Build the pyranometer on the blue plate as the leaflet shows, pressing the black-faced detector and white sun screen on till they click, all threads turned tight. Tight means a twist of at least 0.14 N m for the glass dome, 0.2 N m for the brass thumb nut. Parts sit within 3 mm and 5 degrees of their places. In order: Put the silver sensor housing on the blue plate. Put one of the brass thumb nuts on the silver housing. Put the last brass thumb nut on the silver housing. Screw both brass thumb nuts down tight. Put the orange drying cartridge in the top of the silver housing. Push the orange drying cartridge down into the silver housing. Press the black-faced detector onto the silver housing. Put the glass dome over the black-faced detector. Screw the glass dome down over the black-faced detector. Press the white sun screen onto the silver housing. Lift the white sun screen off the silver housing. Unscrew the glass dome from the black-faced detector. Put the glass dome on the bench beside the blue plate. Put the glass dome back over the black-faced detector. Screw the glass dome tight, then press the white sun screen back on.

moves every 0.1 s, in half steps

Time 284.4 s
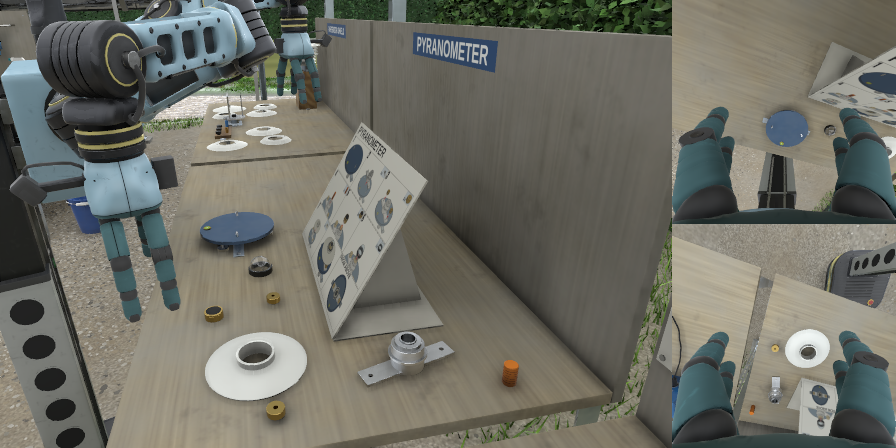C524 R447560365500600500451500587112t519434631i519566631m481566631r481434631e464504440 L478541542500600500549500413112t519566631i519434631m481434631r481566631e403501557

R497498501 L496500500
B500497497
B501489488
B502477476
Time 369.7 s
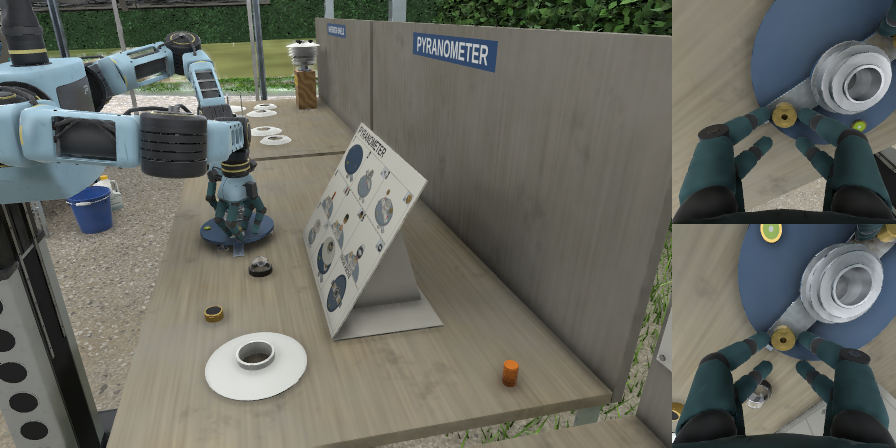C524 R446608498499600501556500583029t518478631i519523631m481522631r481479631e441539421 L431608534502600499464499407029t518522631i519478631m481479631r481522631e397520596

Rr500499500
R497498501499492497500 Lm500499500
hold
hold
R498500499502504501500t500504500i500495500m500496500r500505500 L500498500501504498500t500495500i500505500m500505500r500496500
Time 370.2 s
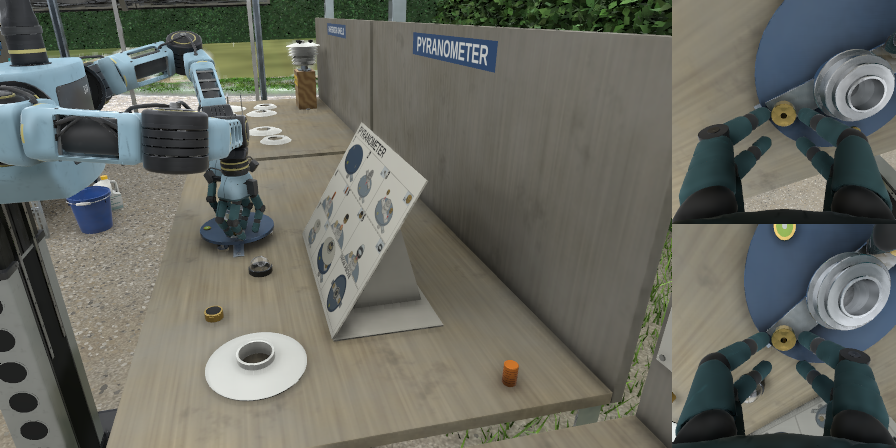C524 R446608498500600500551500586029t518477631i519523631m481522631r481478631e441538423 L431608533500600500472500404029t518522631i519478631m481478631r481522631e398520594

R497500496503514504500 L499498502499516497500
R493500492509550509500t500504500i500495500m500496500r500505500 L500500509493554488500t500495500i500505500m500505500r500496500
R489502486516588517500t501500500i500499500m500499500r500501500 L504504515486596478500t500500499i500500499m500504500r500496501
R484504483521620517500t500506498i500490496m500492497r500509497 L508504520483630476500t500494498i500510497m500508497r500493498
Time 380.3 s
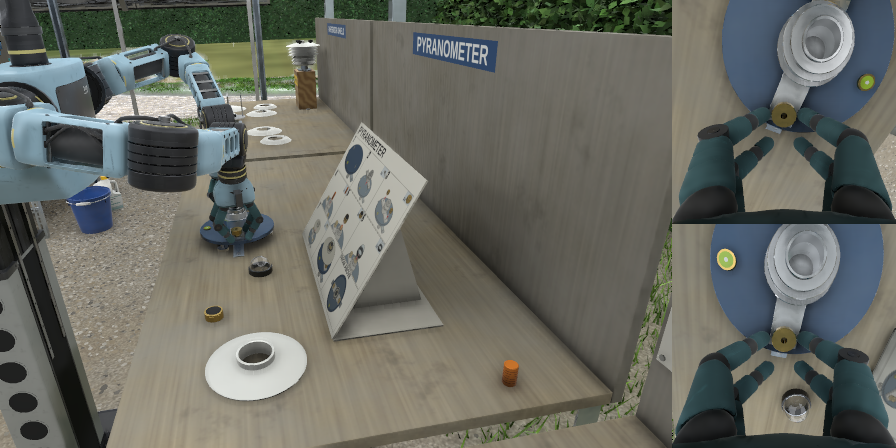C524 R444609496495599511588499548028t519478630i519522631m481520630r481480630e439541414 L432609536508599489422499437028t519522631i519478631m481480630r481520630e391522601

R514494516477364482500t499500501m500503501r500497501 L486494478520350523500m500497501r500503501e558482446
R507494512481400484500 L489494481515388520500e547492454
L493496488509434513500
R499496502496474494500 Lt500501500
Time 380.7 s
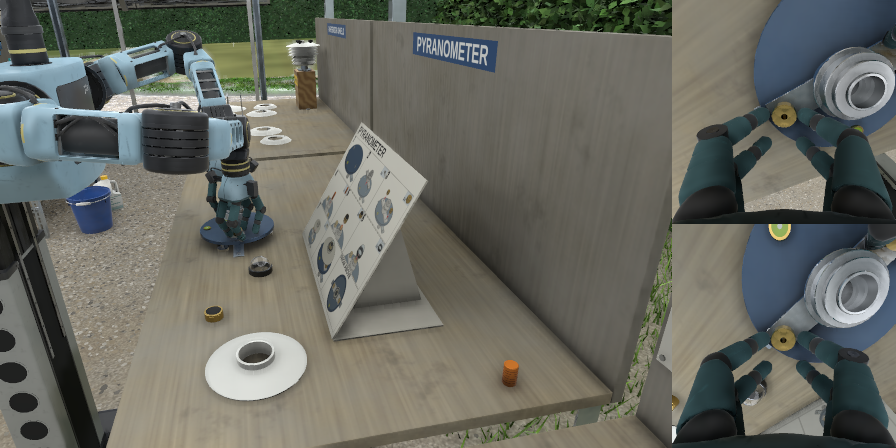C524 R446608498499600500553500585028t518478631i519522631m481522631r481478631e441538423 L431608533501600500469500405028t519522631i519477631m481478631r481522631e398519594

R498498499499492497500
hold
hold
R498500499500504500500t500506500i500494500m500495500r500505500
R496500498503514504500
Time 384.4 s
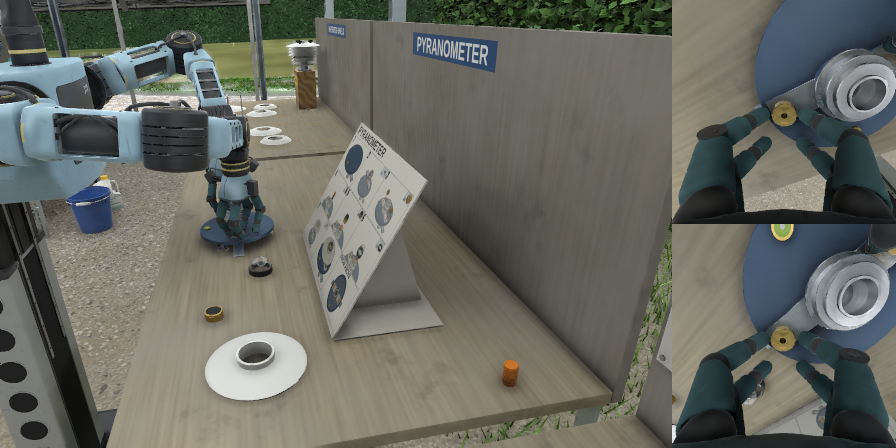C524 R446608498500600500551500586029t518477631i519523631m481522631r481478631e441538423 L431608533500600500471500404029t519523631i519477631m481478631r481522631e398519594

hold
hold
R496498498501502498500t500506500i500493500m500494500r500506500 L500500500500502500500t500495500i500505500m500506500r500494500
Rt500506499i500494498m500494498r500506498 L501500498t500489500i500511500m500511500r500489500
R495498497500504500500t500516494i500475490m500476490r500525490 L501500498501504498500t500496499i500507498m500507498r500493498
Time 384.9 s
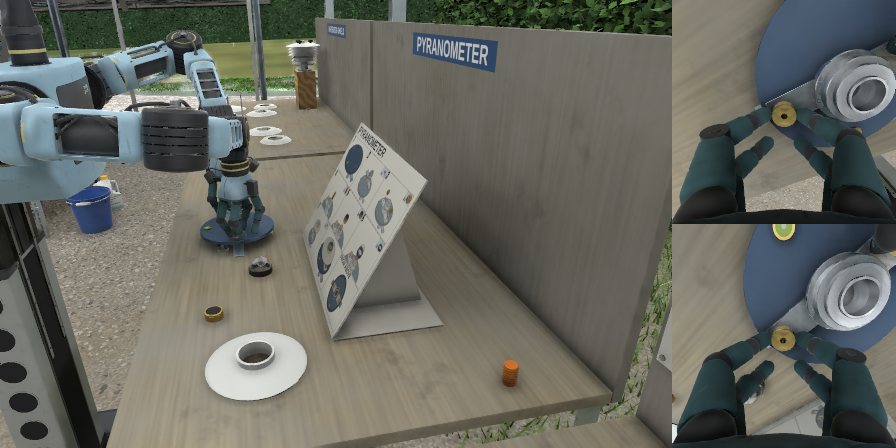C524 R446608498500600500551500586022t518480631i519519631m481518631r481482631e441537423 L431608533500600500471500404022t519519631i519481631m481483631r481517631e398520594

R496500498t501527486i500460475m500461475r500539475 Lt500485493i500524489m500524488r500476488
R496500498501504503500t501535478i500451459m500457463r500543463 L500500500499504497500t500472483i500542471m500538472r500462472
R496498498501510503500t501533478m500466469r500534469 L500498500499508497500t500466477i500548459m500540463r500460463
R494498495505534507500t500535478i500451458m500465468r500535468 L501498503496528494500t500467478m500535468r500465468
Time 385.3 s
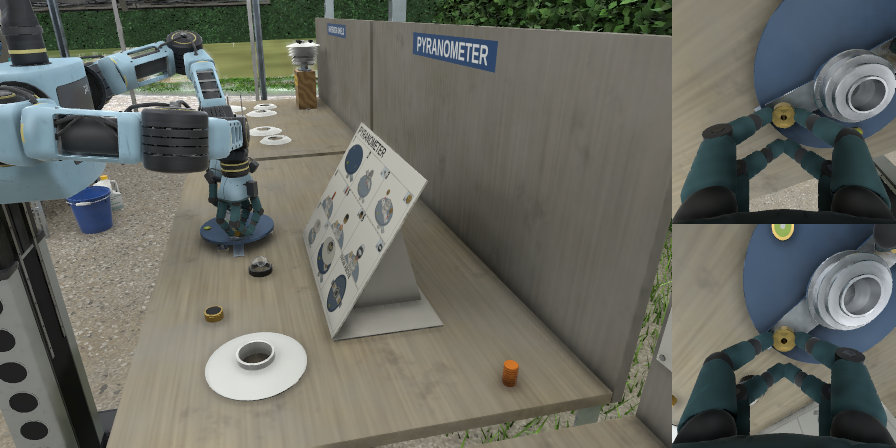C524 R445608498499600500553500585017t519484629i519517630m481505625r481495626e441538423 L431608533501600500469500405017t519516629i519483630m481495626r481505626e398520594

R493500492510562512500 L501500507495550488500t500466479i500549459m500536468r500464468
R490502488517584515500 L504500511490568484500i500549458
R488502488519590516500 L504500511489574481500
R489500490514570511500 L505500509491558487500
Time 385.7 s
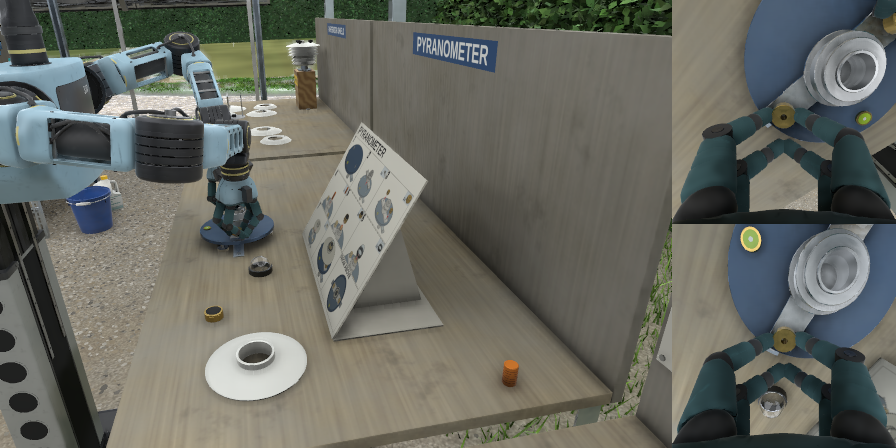C524 R444609497495599509580499561017t518484629i519517631m481505626r481495626e440540417 L431609534507600495443500418017t519516629i519483630m481496626r481505626e395521598

hold
L501498503497518496500
hold
hold
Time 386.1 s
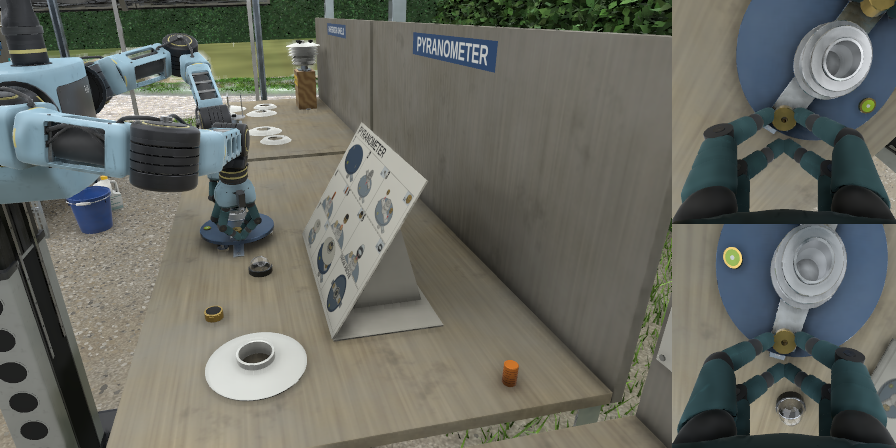C524 R443609497494599513589500545017t518484629i519517631m481505626r481495626e439541414 L432609535509599491431500427016t519516629i519484630m481496626r481505626e393521599

R500498496
R500498496500506500500
R495498493502534501500
R488498492504568502500
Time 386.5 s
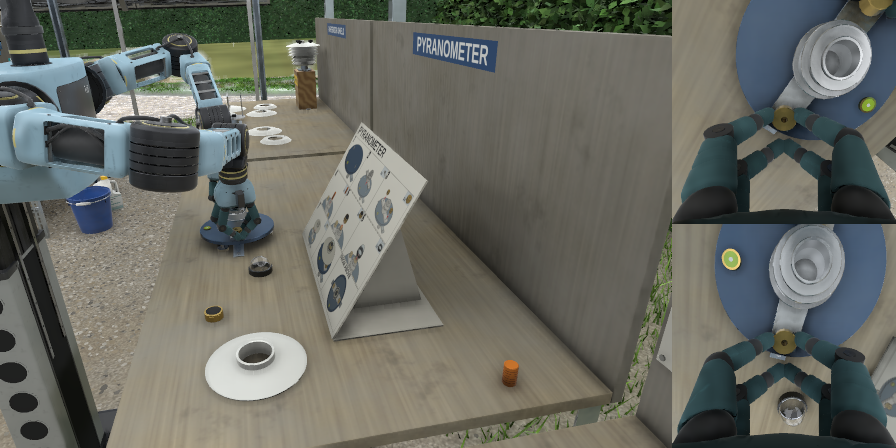C524 R443609497494599514591500542017t518484629i519517630m481505626r481495626e439541414 L432609535509599491431500428016t519516629i519484630m481496626r481505626e393521599

R484498492504596502500
R482498491502606501500t500532480i500451457
R486498491502582501500
Re499494493
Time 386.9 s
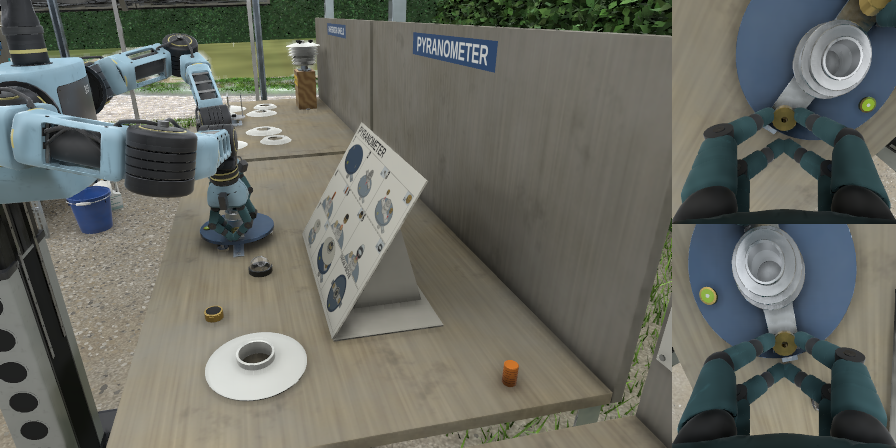C524 R441609497501599517600500494017t517484629i519517631m481505626r481495626e439542412 L433609535509599491431500428016t519516629i519484630m481496626r481505626e393521599

Le498492499
hold
hold
hold
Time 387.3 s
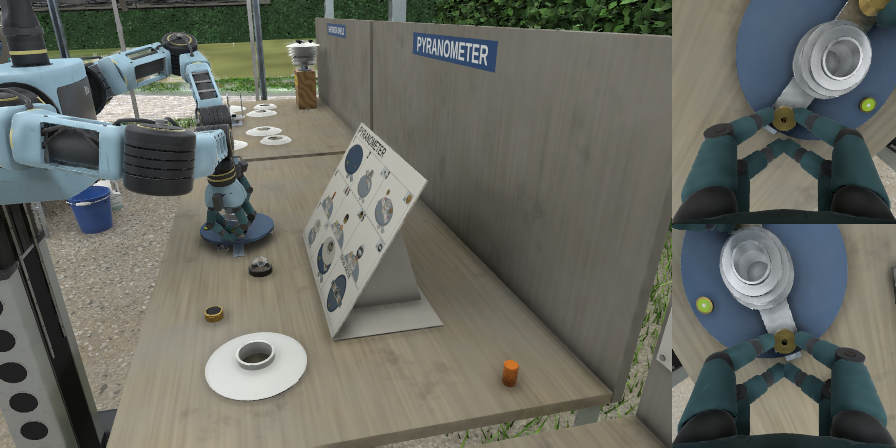C524 R441609496503598518599500485017t517484629i519517631m481505626r481495626e439541411 L433609535509599491431500428016t519516629i519484630m481496626r481505626e393521599

R497498496498502499500
hold
hold
hold
R495498496500510500500
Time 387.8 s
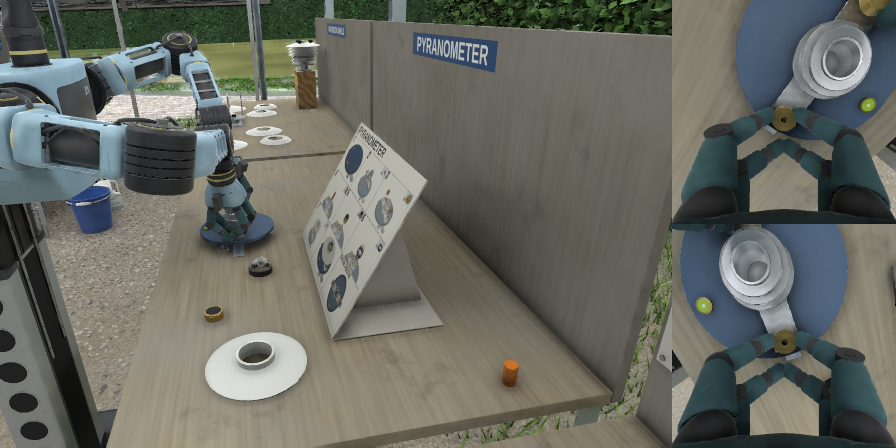C524 R441609496503598517599500485017t517484629i519517631m481505626r481495626e439541412 L433609535509599491431500428016t519516629i519484630m481496626r481505626e393520599

R495498496500516500500
R493498496497524501500
R493498496496524500500
R495498497496520500500
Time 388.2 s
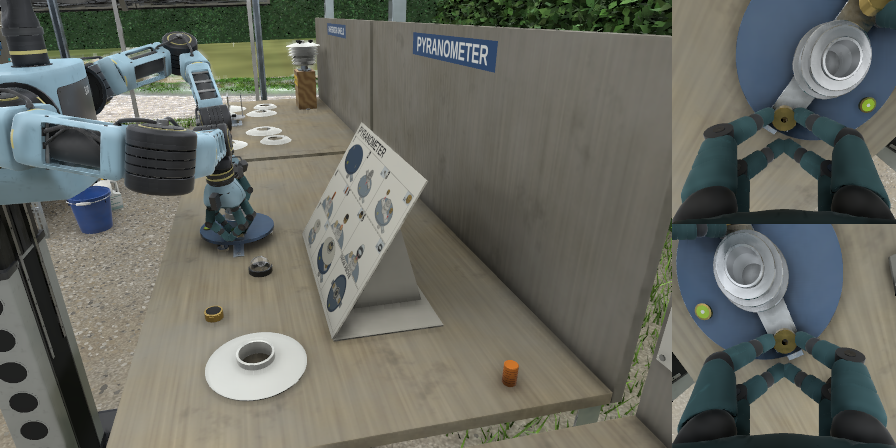C524 R440609496504599517597500476017t517484629i519517631m481505626r481495626e439541412 L433609535509599491431500428016t519516629i519484630m481496626r481505626e393520599

hold
hold
hold
Li501547458m500536467r500464467
Li501547458
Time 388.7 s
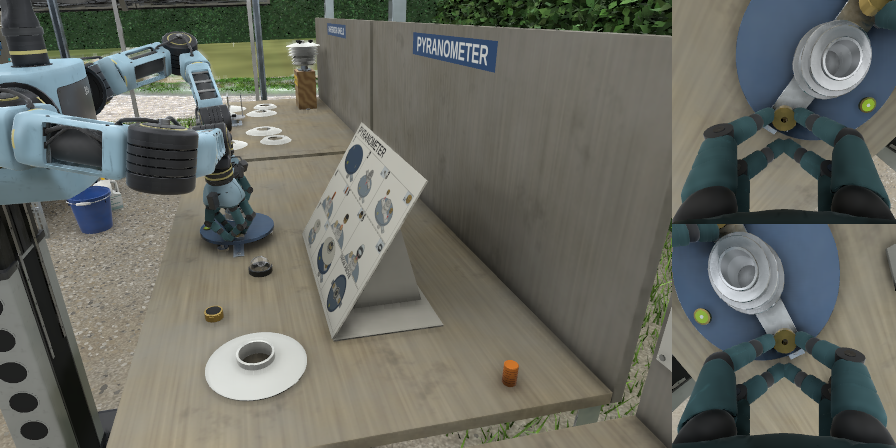C524 R440609497505599515596500472017t517484629i519517631m481505626r481495626e439541413 L433609535509599491431500428016t519516629i519484630m481496626r481505626e393520599

Rt502532480i499451456 Lt499473486i501540472m500529477r500471477
Lt500490497i501516494m500511494r500489494
Lt500501500i500499500m500499500r500501500
L495498502t500503500i500497500m500497500r500503500
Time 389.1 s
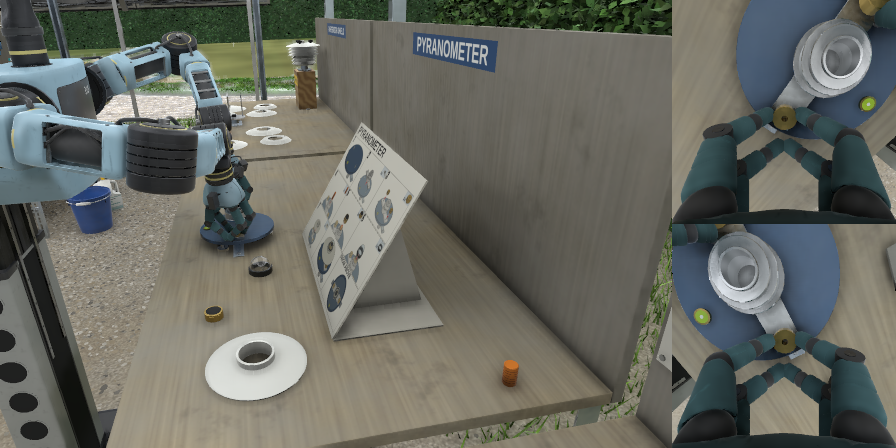C524 R440609497505599515596500472017t517484629i519517631m481505626r481495626e439541413 L432609535509599491431500428021t520519630i519482631m481494627r481507627e393520599

Lt500503500i500496500m500496500r500504500
hold
Ri499450456
Rt502532481i499450456 Lt500501499
Ri499450456
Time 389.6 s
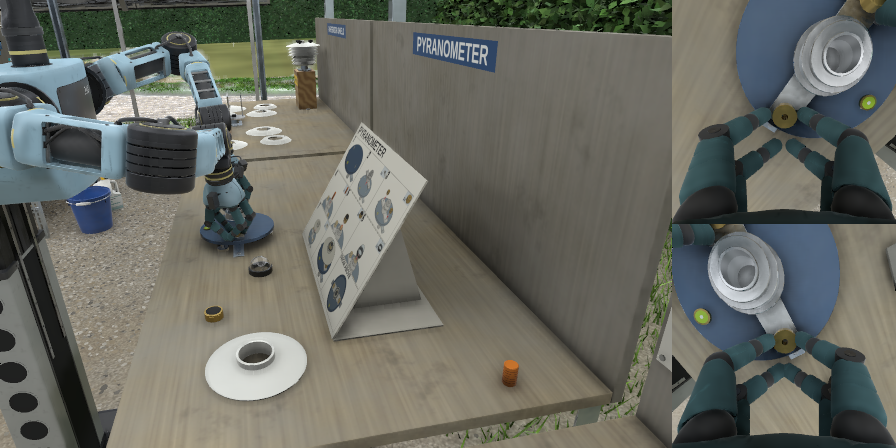C524 R440609497505599515596500472017t517484629i519517631m481505626r481495626e439541413 L432609535509599491431500428026t520521630i519479631m481490627r481510627e393520599

Ri499450455 Lm500497501r500503501
Ri499450455 L496498498502496501500t499500501i500499500m500491503r500508503
Ri499450455 L494496495505474504500t499500501m500490503r500510503
Ri499450455 L493496492508448511500t499501501i500499500m500491503r500509503
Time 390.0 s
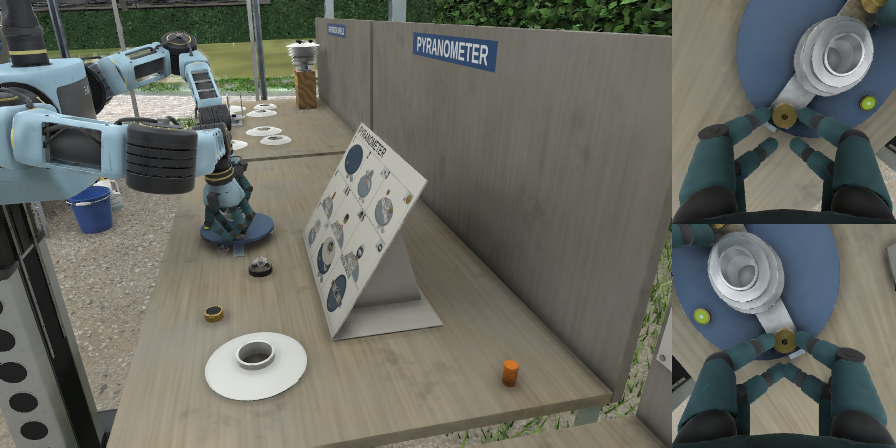C524 R440609496505599515596500472017t518484629i519517631m481505626r481495626e439541413 L432609535509599492433500426028t519522630i519478631m481484629r481516629e393520599

Ri499450455 L493496488510428516500i500499500m500494502r500506502
Ri499450455 L494496486511422519500m500496501r500504501
Ri499450455 L494496486508440515500
Ri499450455 L495496491505464509500
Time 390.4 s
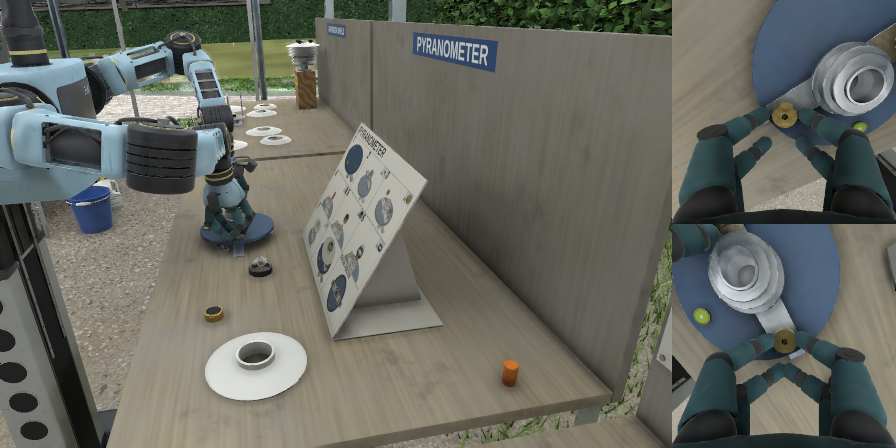C524 R440609496505599515596500472017t518484629i519517631m481505626r481495626e439541413 L431608534502600499465500406029t518523631i519477631m481478631r481522631e398520595

Ri498450455
Ri498450455 Lr500501500
Ri498450455
Ri498450455
Ri498450455 Lt500495500i500505500m500505500r500495500
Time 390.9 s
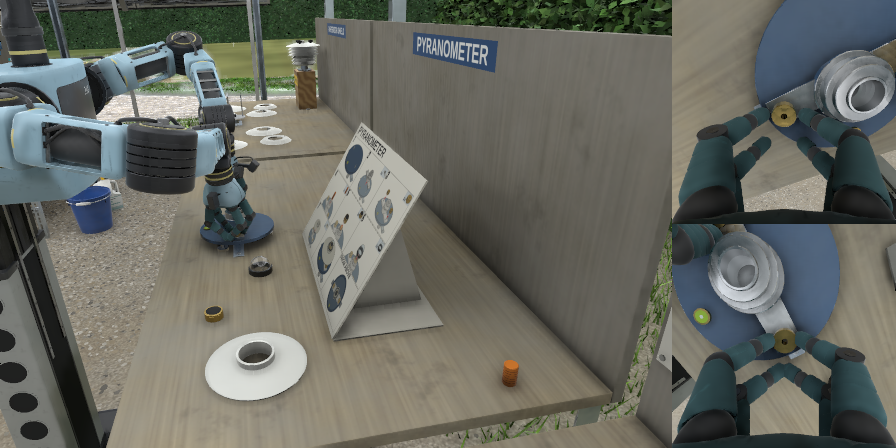C524 R440609496505599515596500472017t518484629i519517631m481505626r481495626e439541413 L431608533500600500471500404029t518523631i519477631m481478631r481523631e398520594

Ri498450455 Lt500489500i500511500m500511500r500489500
Ri498450455 L500500500501502498500t500492500i500508500m500508500r500491500
Ri498450454 L500500500501504498500t500492496i500515494m500514494r500486494
Ri498450454 Lt500478487i500536478m500531480r500469480
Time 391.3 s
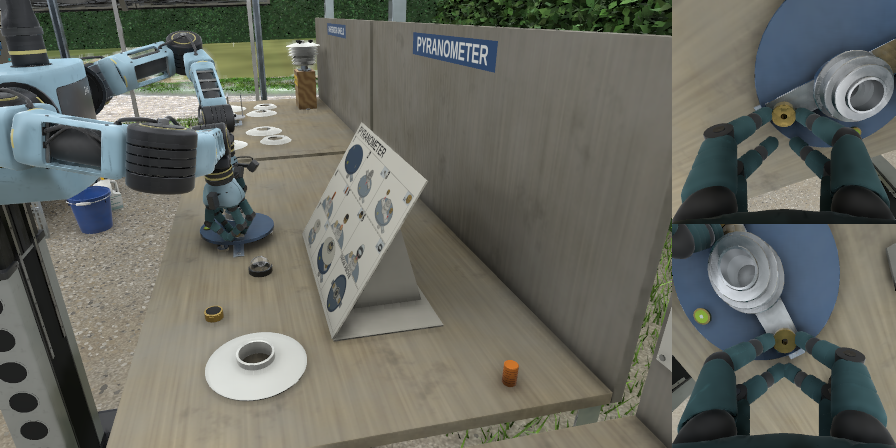C524 R440609496505599515596500472017t518484629i519517631m481505626r481495626e439541413 L431608533500600500470500404020t518518631i519482632m481488630r481512630e398520594

Ri498450454 L500500500498504499500t500466477i500548459m500541463r500459463
Ri498450454 L498498499499508497500m500534469r500466469
Ri498450454 L499498502496522494500t501465478i500548459m500535469r500465469
Ri498450454 L500498504496540489500
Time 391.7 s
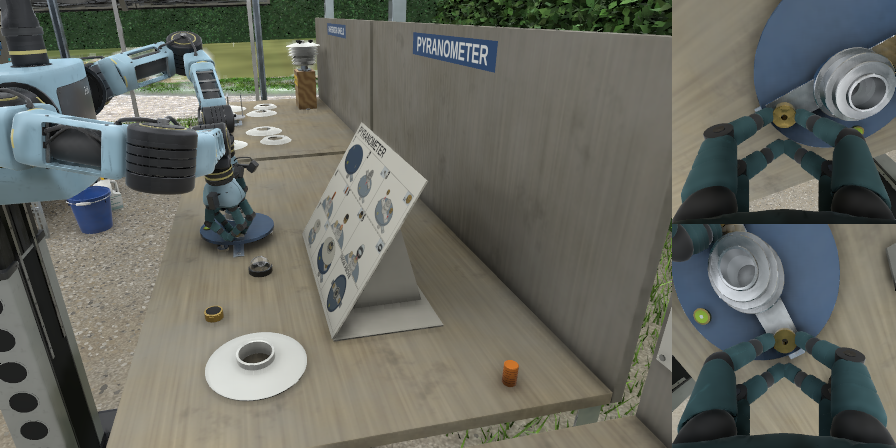C524 R440609496505599515596500472017t518484629i519517631m481505626r481495626e439541413 L431608533501600500466500406017t518517629i519484630m481496625r481505625e398520594

Ri498450454 L501500507493552488500e480500519
Ri498450454 L501500507494558486500
Ri498450454 L502500505494544490500
Ri498450454 L501498503496528494500
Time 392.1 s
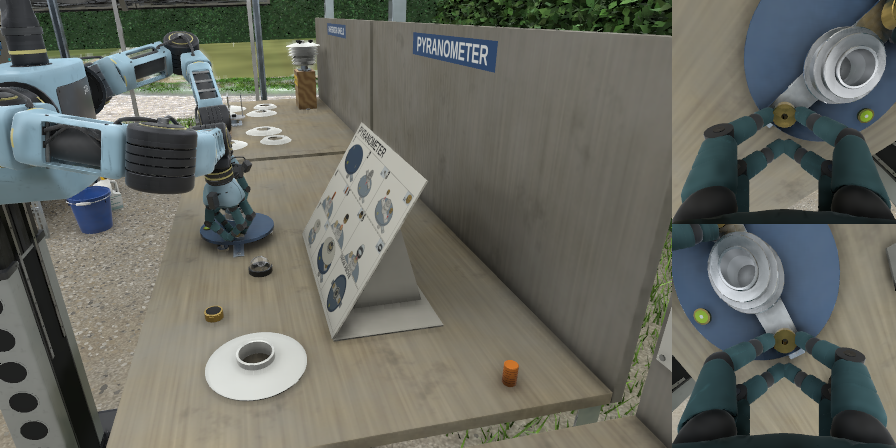C524 R440609496505599515596500472017t518484629i519517631m481505626r481495626e439541413 L431609535507600495443500418017t521517629i519484630m481496626r481505626e395520597

Ri498450454
Ri498450454
Ri498450454
Ri498450454
Rt501525488i498457469m500471478r500529478 Lt498472485i501540472m500528478r500472478
Rt500509497i499483493m500489494r500511494 Lt499490496i500516493m500511494r500489494
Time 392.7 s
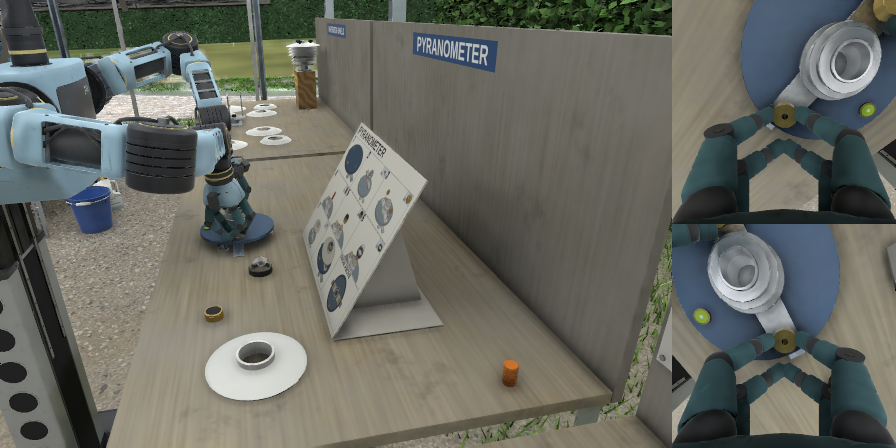C524 R440609496505599515596500472017t518484629i519517631m481505626r481495626e439541413 L432609535508600494439500421017t521517629i519484630m481495626r481505626e394520598

Rt500499500i500501500m500501500r500499500 Lt500501500i500499500m500499500r500501500
Rt500497500i500503500m500503500r500497500 Lt500503500i500497500m500497500r500503500
Rt500496500i500504500m500504500r500496500 Lt500504500i500496500m500496500r500504500
hold
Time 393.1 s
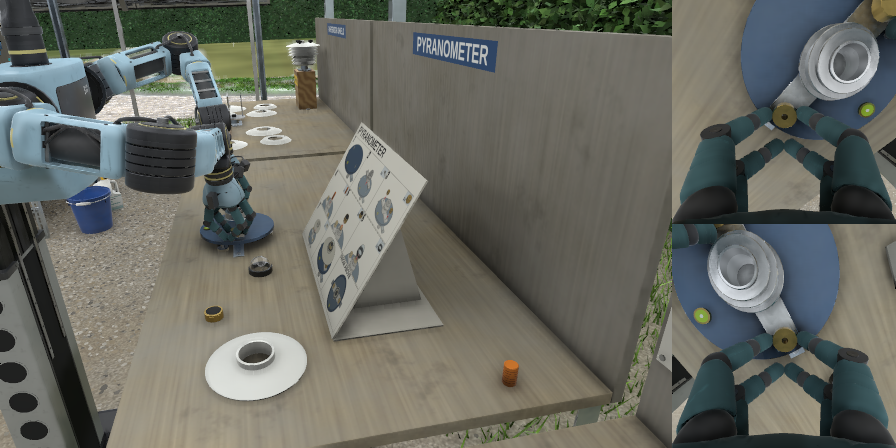C524 R440609496505599515596500471026t517480630i519522631m481509626r481491626e439541413 L432609535508600494438500421026t521521630i519480631m481492626r481509626e394520598

Rt500499500 Lt500501500
Rt501499501m500508503r500491503 Lt499500500i500498500m500492502r500508502
R498496499t501498501m500511504r500489504 L498498499t499500501m500489504r500510504
R498484499497500501500i500501500m500511504r500489504 L498486499t498501501m500489504r500511504
R498464499m500508502r500493502 L498470499502500501500i500499500m500492503r500508503
